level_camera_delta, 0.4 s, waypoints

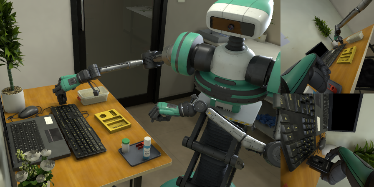R -381 669 1296, -58 63 52, -70 -5 -72, 41, tips 15 18 124, 23 74 126, 6 74 125, -10 43 55, -22 42 51. L 91 649 1021, -52 85 10, 83 53 -16, 0, tips 21 -44 80, 17 -47 124, 6 -44 74, -10 -41 66, -22 -38 60. Base. Camera 760, 2 45 89, 100 -5 0

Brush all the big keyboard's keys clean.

R499500501500500500485t502530492i499484496m499485495r500499501l501500500 L500500500t500500500i500501500m500500500r500500500l500500500 B500500500
